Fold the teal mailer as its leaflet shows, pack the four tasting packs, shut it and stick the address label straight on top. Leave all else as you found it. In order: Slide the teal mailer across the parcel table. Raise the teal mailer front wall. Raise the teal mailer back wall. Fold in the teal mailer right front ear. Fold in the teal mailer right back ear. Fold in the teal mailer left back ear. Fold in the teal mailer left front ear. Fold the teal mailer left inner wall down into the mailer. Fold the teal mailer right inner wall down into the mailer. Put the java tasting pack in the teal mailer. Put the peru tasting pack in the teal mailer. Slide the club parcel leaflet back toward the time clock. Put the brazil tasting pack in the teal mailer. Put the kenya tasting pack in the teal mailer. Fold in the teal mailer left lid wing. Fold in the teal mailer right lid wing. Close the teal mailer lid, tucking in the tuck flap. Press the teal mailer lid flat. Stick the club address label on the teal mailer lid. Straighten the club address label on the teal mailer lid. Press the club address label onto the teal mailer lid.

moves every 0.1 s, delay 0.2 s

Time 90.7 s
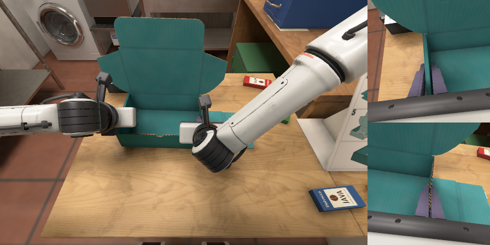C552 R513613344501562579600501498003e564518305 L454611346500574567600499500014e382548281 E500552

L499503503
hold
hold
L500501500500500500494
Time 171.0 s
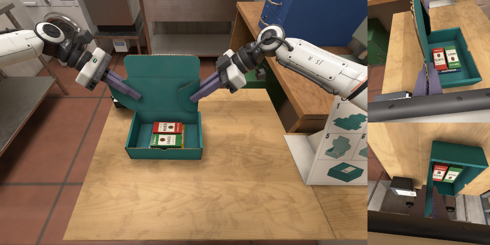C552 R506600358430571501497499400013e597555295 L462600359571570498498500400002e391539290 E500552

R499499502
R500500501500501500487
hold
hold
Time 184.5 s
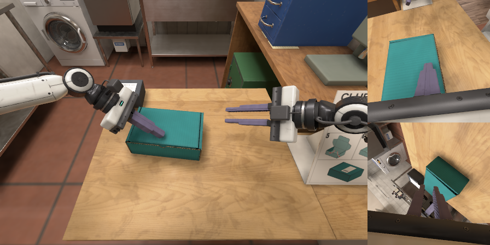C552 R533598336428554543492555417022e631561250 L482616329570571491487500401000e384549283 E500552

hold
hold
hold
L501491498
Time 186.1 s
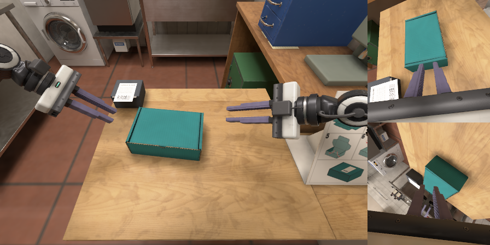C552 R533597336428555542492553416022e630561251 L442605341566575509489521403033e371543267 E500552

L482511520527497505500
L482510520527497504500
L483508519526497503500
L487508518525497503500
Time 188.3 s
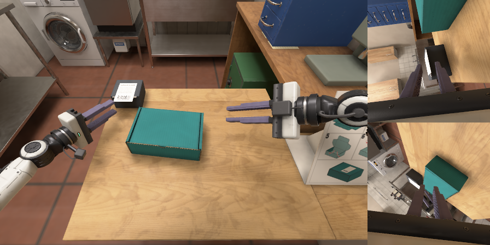C552 R533598336428555542492553416022e631561251 L432619366550517585492599485034e386594235 E500552

hold
hold
L510503517500499500496e513510515
L519505532500499500490e526518528
L518504529e525515526
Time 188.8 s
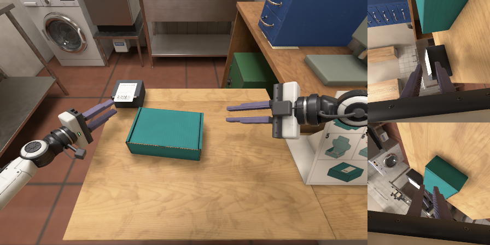C552 R533597336428555542492553416022e631561251 L432619367550517585491599485034e386594235 E500552

L510501518e516508516
L504500508e508504507
hold
hold
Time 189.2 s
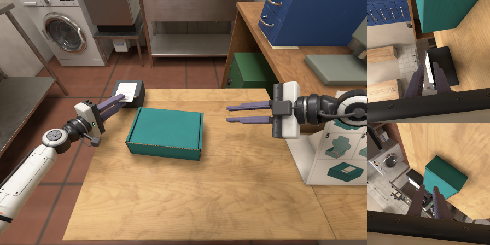C552 R533597336428555542492553416022e631561251 L439620377549517585492599485024e396600245 E500552

L499500500500500500476
hold
L500500500
hold
hold
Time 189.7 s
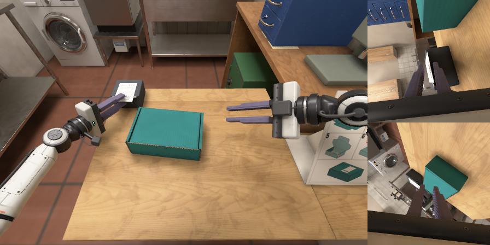C552 R533597336428555542492553416022e631561251 L439620378549517585492599485024e397600246 E500552

hold
hold
hold
hold
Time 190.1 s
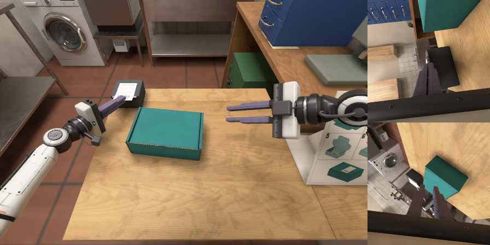C552 R533597336428555542492553416022e631561251 L439619378549516586494599485001e397601245 E500552

hold
hold
hold
L499503499
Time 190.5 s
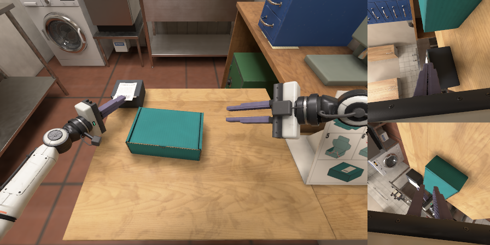C552 R533597336428555542492553416022e631561251 L439619378549516586494599485000e398601245 E500552

L499504499
hold
R500500500
hold
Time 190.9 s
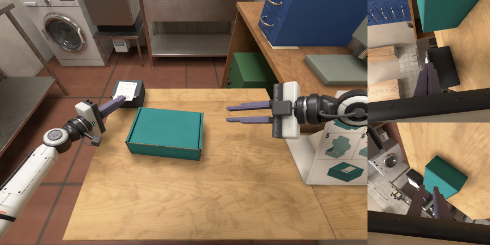C552 R533597336428555542492553416022e630561251 L439619378549516586492599486000e397601246 E500552

L499502498
L499496492
L499488485
L499480485
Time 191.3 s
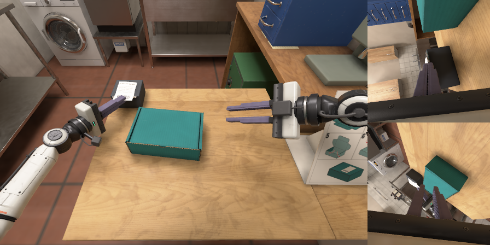C552 R533597336428555542492553416022e630561251 L439619377549516586492599486000e398601245 E500552

L501478488
L501476493e473476499
L500476495e474473503
L500474497e481478503
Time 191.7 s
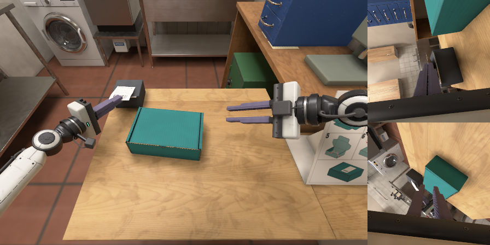C552 R533597336428555542492553416022e631561251 L438612371549517585492599485000e388595241 E500552

L501475499e489486502
L501484500
hold
hold
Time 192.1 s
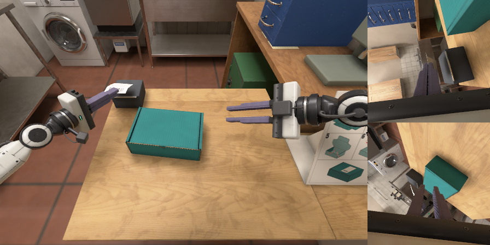C552 R533597336428555542492553416022e631561251 L439602370549517585492599485000e379585242 E500552

hold
hold
hold
L500499501
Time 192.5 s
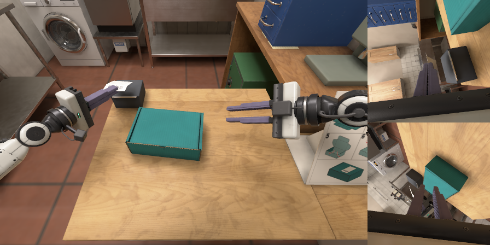C552 R533597336428555542492553416022e631561251 L439600370549517585492599485000e379585242 E500552

hold
hold
hold
R488505505490502494478 L521501484500502500500e509514489
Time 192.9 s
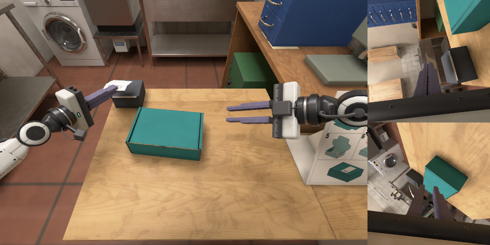C552 R533597336428555542492553416022e631561251 L439600370549517585492599485000e379585242 E500552

R477509510480505487500 L540501468500503500500e521529477
R474509513476507485500 L544501464500503500500e529534472
R475508512475507487500 L544500464500503500500
R474507510474506489500 L546500464500503500500
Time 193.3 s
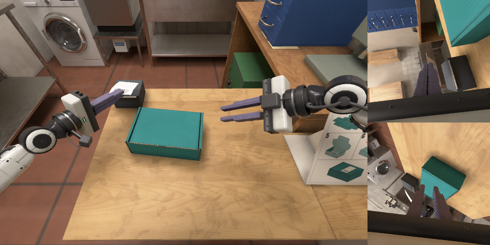C552 R528599338434567535493541409022e625565262 L447600363551517584491599485000e383591237 E500552

R474506508475506492500 L546500464500504500500
R484503504484504495500 L546500464500504500500
R495501501 L546502463500504500500e533515474
L545505463500504500500e533512473
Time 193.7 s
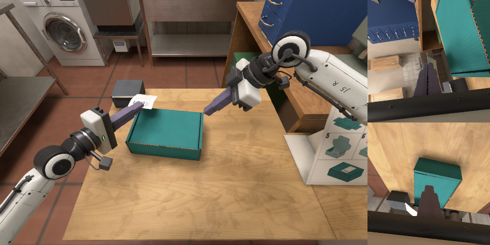C552 R516602343449586510488504401000e604564287 L467600347555517582491598485000e398603226 E500552

L541509467500504500500e527507475
L525507481e515503485
L509502494e503500496
R500500500 Le497500501
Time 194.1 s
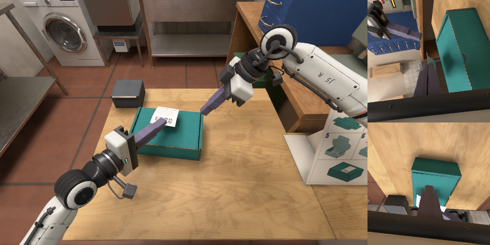C552 R515603343451587506487500401000e601564290 L486603332559518579489598486000e412608214 E500552

hold
hold
hold
hold
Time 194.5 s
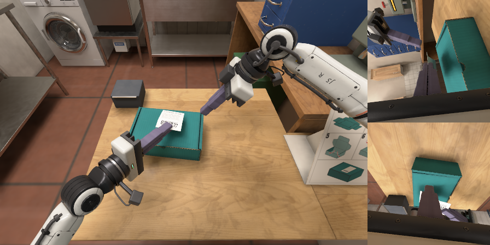C552 R515603343451587506487500401000e601564290 L489603330560517578490598486000e413609213 E500552

R500500499
hold
hold
hold
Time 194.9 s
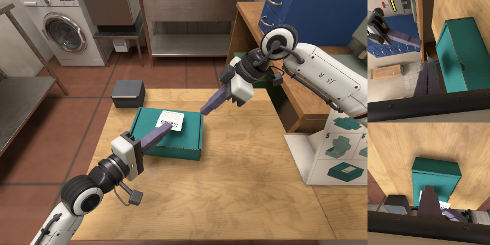C552 R515603343451587506487500401000e601564290 L489603330560517578490598486000e413608213 E500552

L500508500
R498500501 L500516499
R486504503 L500518499
R474509506 L500518500
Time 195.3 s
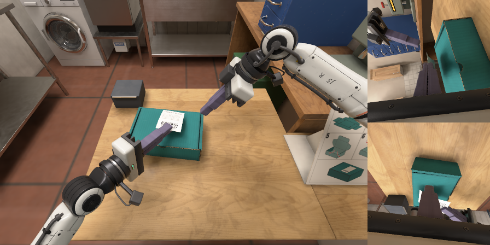C552 R515603343451587506487500401000e601564290 L488606330560518578489598486000e413608213 E500552

R468511508 L500518500
R468511508 L500516500
R469512507 L500509500
R470514507 L500503500
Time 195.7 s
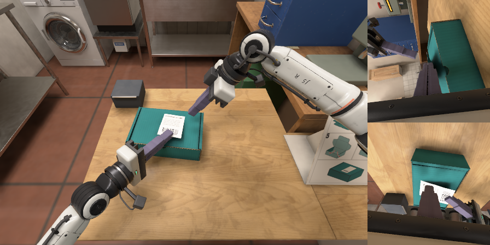C552 R504607345451587506487499401000e594565293 L489613330560517578490598486000e410607213 E500552

R471516506
R474518504
R485515502
R496510501
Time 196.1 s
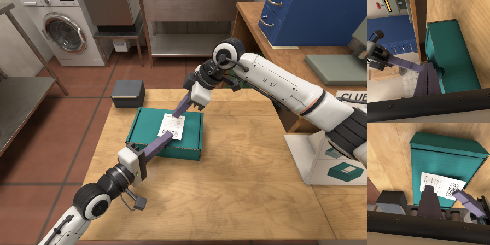C552 R491613348451587506487499401000e583567298 L489615330560518578490598486000e410607213 E500552

R500508500
R500507500
R500505500
hold
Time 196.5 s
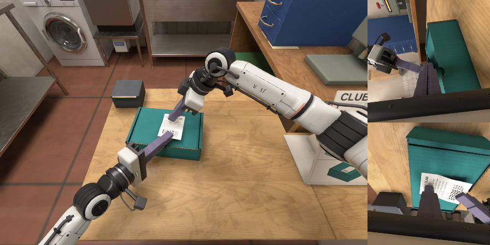C552 R488618349451587506487500401000e579569298 L489615330560518578490598486000e409607213 E500552

hold
L500497500500500500514
L500495500e507502496
L500495499e506502496
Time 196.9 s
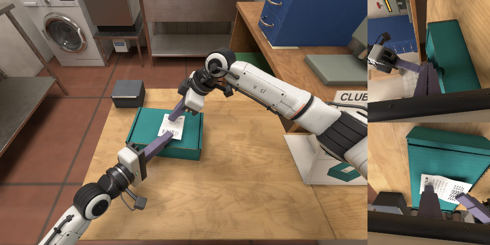C552 R488618349451587507487500401000e579569298 L489615330560517578490598486000e409607213 E500552

L499497498e500499497
L495498493e494495493
L491499489e489492489
L490499485e486490487
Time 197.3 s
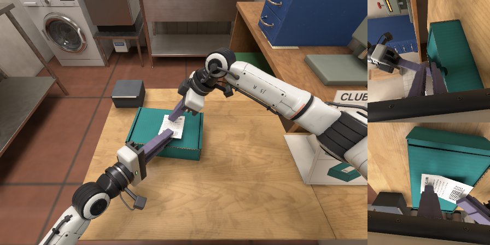C552 R488618349451587506487500401000e579570298 L488613330560517578490598486014e411608212 E500552

L489498483e484488485
L484499480e479483482
L482503477
L488514480498500501500
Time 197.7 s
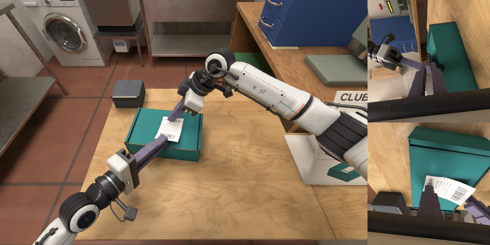C552 R488618349450586506487500401000e579570298 L484613323560517578490598486014e406604207 E500552

L495524489496500502500
L500524502497500503500
R502504500 L502518510497500503500
R502504494 L502510509
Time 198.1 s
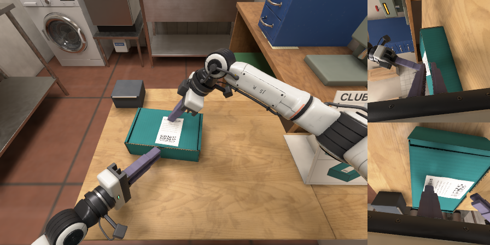C552 R488618349450586506487500401000e579570298 L479620316559522578488598482014e399597201 E500552

R501504486
R499504480
R498504480
R497503479499499500500
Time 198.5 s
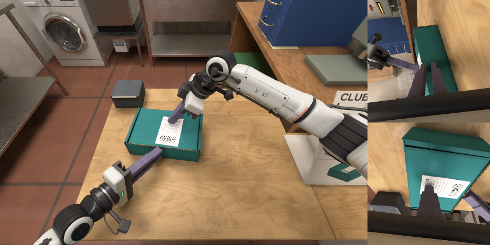C552 R488618345450587507487501401000e581570297 L480623319559524577486597481014e400599204 E500552

R497503478
R497503480
R498503481
R497503479
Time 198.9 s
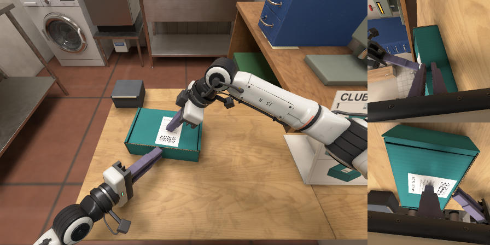C552 R487618337450587507487501401000e584572295 L480623319559524577486597481014e400599203 E500552

R497502480
R498502480
R497502481
R498502488
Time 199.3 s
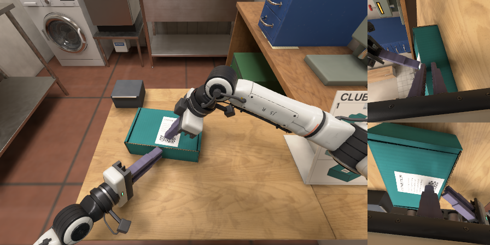C552 R486618329451587507487501401000e586573293 L480623319559524577486597481014e400599203 E500552

hold
hold
hold
hold
Le507503496
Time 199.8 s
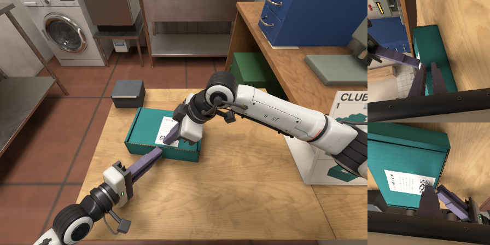C552 R485619325450587507487500401000e587574292 L480623319559524577486597481014e400599203 E500552

Le513505492
Le516505491
Le519505490
Le523506489
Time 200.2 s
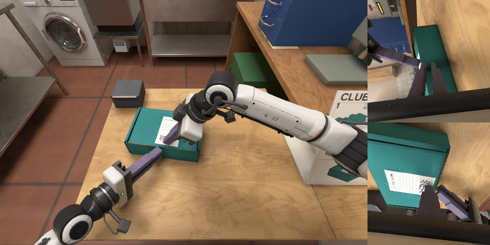C552 R485618325450587507487500401000e587574293 L480623319559524577486597481014e403600202 E500552

Le527507488
Le531507488
R502496500500500500540 L497496498e525502487
R507481499 L488484488e503491482
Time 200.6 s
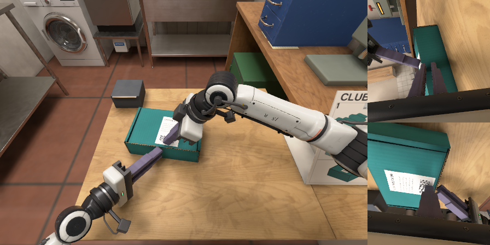C552 R485618325450587506487500401000e587574292 L480623319559524577485597481014e412602197 E500552

R515467499 L477473481500499500500e483481478
R525467495 L467467486e472478484
R533472492 L461465495e465478493
R537474491 L458464499e462476498
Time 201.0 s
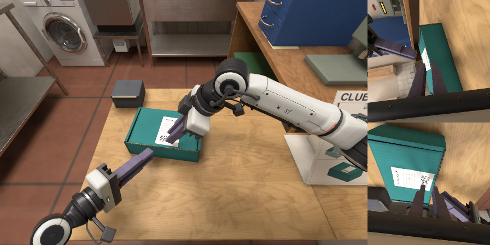C552 R490609324450587507487500401030e590571293 L472615313558524577486597480014e414599190 E500552

R538475490 L457463500e468477497
R539475489 L457463500e478479496
R539475490 L463468500e485483496
R538475490 L480482500
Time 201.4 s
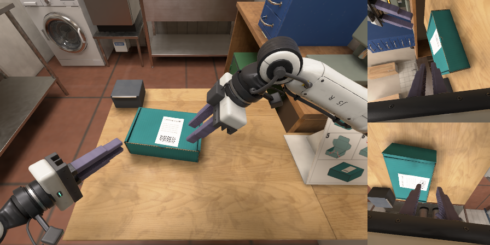C552 R506598320450586507487501401040e603565288 L454599312559525577485597480014e399588187 E500552

R533478491 L494495500
R519488495
hold
R500500501
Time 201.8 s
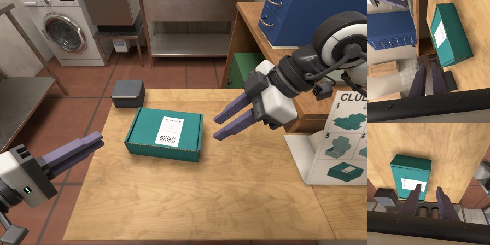C552 R521588316450586507487501401040e616559279 L446592312559524577485597480014e395584186 E500552

hold
R497504503499500500506
R486515514
R476525523500501500500
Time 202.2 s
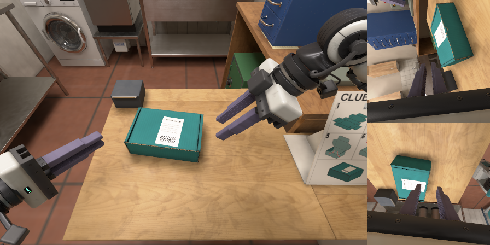C552 R522588316450587506487500401040e616558278 L446592312558524577486597480014e395584186 E500552

R472528526
R472528527501502500500
R471528527501502500500
R470527525
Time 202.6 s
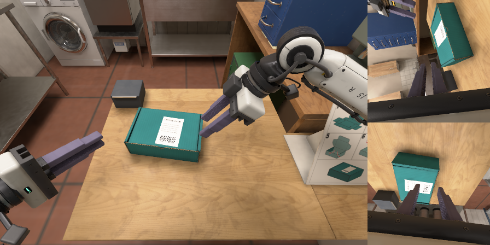C552 R512598325450587506487499401046e608563285 L446592312558524578486597480014e395584186 E500552

R467524522501501500500
R463521519
R460519517501501500500
R464517514
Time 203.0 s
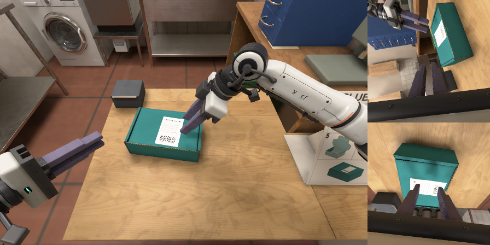C552 R498610336451587507485499401046e595568292 L446592312558524578486597480014e395584186 E500552

R479513508
R494510502
R500510500
R500509500
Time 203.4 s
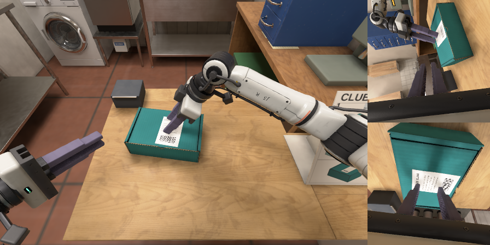C552 R486616340451587507485500401046e582570296 L446592312558524578486597480014e395584186 E500552

R500506500
hold
hold
R500504500
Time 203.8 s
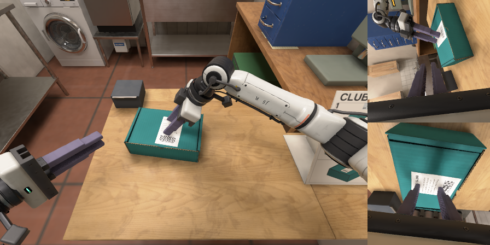C552 R486618340451587508485501401046e582572296 L446592312558524578486597481014e395584186 E500552

R500498500
R499494496
R497494484
R497498477
R498503485
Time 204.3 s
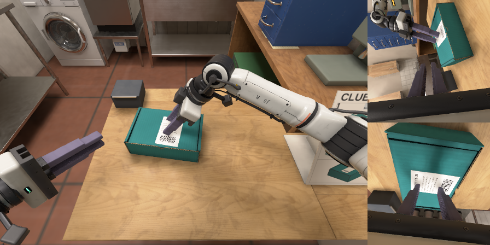C552 R485616339451587508485500401046e582571296 L446592312558524577486597480014e395584186 E500552

R499506496
R500507500
R500506500
R500505500
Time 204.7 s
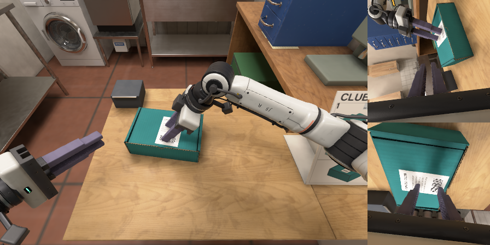C552 R485618333451587508485500401046e584573294 L446592312558524577486597480014e395584186 E500552

hold
hold
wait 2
R506487497499500500524 L500500501500500500540
R513470493 L500500501500500500540
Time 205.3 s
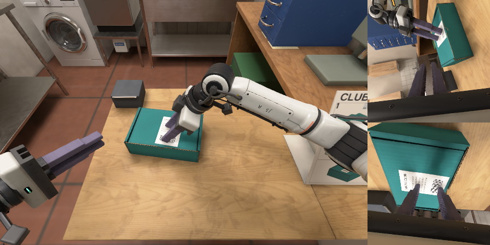C552 R485618334451587509485501401046e584573294 L446592312558524577486597481014e395584186 E500552

R522464488 L500499500500500500540
R531470482 L500500500500500500540
R536474480 L500500500500500500540
R537475480 L500500500500500500520
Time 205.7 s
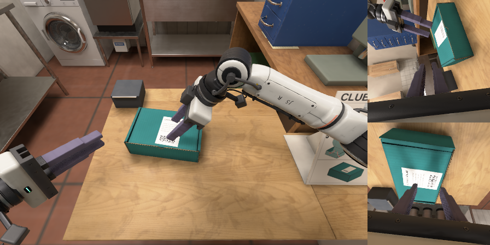C552 R492607329451587508484501401069e590569294 L446592312558524578486597481029e395584186 E500552

R537475480
R537475480
R538475479
R535477480
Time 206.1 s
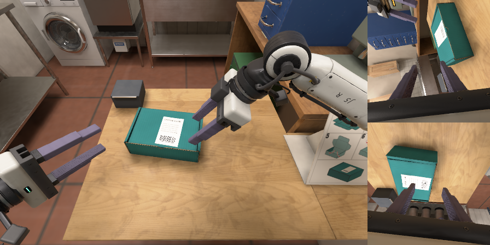C552 R508595320450586508484501401070e604564287 L446592312559524577486597481059e395584186 E500552

R522486488
R507496496
R500500500
hold
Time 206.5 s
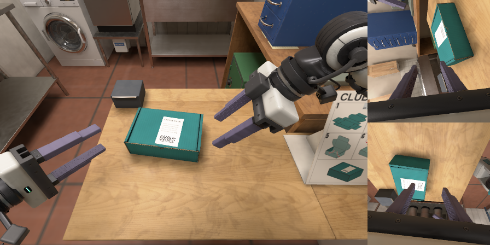C552 R520588314450586508484501401070e616559279 L446592312559524577486597481059e395584186 E500552

hold
hold
hold
hold
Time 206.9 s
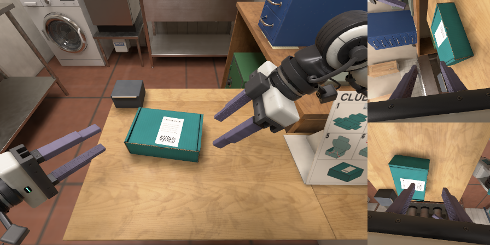C552 R520588314451587508485500401070e616558279 L446592312558524577486597481059e395584186 E500552

hold
hold
hold
hold
